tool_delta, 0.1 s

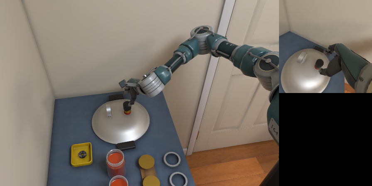R -43 782 766, -29 96 3, -18 -8 98, 56, tips 15 11 124, 24 82 125, 6 82 125, -10 40 66, -21 39 59. Base. Camera 944, 0 70 71, 100 0 0

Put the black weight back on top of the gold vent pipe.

R485488464502501489499t500500500i500500500m500499500r500500500l500500500
